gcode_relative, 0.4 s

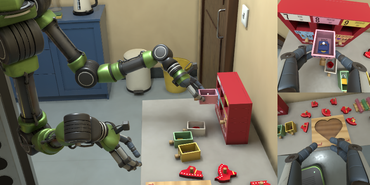R 385 -392 200, 63 -14 -76, -21 -98 0, 32, tips 0 -25 145, 12 24 146, -12 24 146. L 721 -7 167, 68 -12 -72, -17 -98 0, 50, tips 0 33 145, 12 -34 146, -12 -34 147. Base. Camera 309 -1229 920, 10 86 -50, 99 -15 -6

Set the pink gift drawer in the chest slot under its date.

T1 G91 G1 X0.0 Y0.0 Z0.0 A0.0 B0.0 C0.0 S32.2
T2 G91 G1 X1.8 Y-0.1 Z0.6 A0.0 B0.0 C0.0 S35.3
